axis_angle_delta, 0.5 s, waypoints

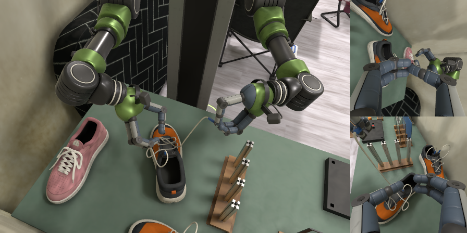R 521 -7 242, 33 71 -62, 93 -35 11, 18, tips 0 -18 129, 12 17 130, -12 18 130. L 477 122 286, 56 -69 -45, -1 -55 83, 0, tips 0 6 129, 12 -4 130, -12 -5 130. Base. Camera 810 71 790, -55 -8 -83, -22 98 4

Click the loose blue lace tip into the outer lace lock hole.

right position: -3.6 5.1 4.8; rotation: 0.07 0.95 -0.31 21.6; gripper: 1.4; thumb: 0.0 0.2 0.0; index: 0.0 -0.2 0.1; middle: 0.0 -0.1 0.1
left position: 0.0 0.0 0.0; thumb: 0.0 -0.1 -0.1; index: 0.0 0.1 0.0; middle: 0.0 0.2 -0.1
base: 0.0 0.0 0.0
